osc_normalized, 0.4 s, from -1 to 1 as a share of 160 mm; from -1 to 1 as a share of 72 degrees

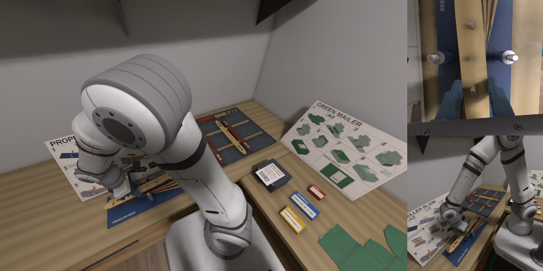R 332 279 86, 3 -23 -97, -99 -13 0, 33. Base. Camera -2 118 660, 64 -28 -71, -40 -92 0

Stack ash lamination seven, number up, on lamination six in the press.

[-0.002, -0.005, -0.062, 0.000, 0.000, 0.000, 1.00, 0.000, 0.000, 0.000]
